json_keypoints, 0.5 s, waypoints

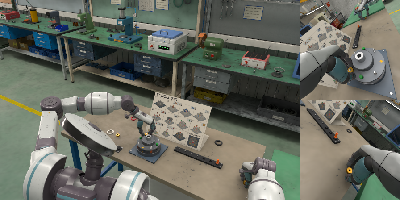R 565 -680 23, 0 0 -100, 99 16 0, 30, tips 21 33 154, 33 83 155, 9 83 155. L 739 -47 90, 0 0 -100, -31 95 0, 21, tips 26 -38 153, 34 -80 155, 9 -78 154. Base. Camera -525 -457 1104, 83 25 -50, 29 -96 0
{"right": {"points": [565.4, -679.7, 142.6, 540.1, -683.8, 22.7, 589.7, -675.6, 22.5], "thumb": [20.9, 32.6, 153.9], "index": [33.5, 83.2, 155.1], "middle": [9.1, 83.3, 154.6]}, "left": {"points": [738.7, -46.9, 210.0, 732.3, -27.2, 90.1, 744.9, -66.2, 90.0], "thumb": [26.0, -37.6, 153.1], "index": [34.1, -79.6, 154.9], "middle": [8.8, -78.3, 154.3]}, "base": [0.0, 0.0, 0.000]}

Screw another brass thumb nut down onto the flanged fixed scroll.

{"right": {"points": [565.2, -679.5, 142.6, 539.7, -683.7, 22.7, 589.9, -675.4, 22.5], "thumb": [21.1, 32.7, 153.9], "index": [33.5, 83.3, 155.1], "middle": [9.1, 83.7, 154.6]}, "left": {"points": [737.6, -30.2, 234.8, 729.3, -5.7, 114.9, 745.9, -54.1, 114.7], "thumb": [22.4, -32.3, 153.1], "index": [33.6, -84.0, 154.2], "middle": [8.8, -83.5, 153.9]}, "base": [0.0, -0.1, 0.000]}
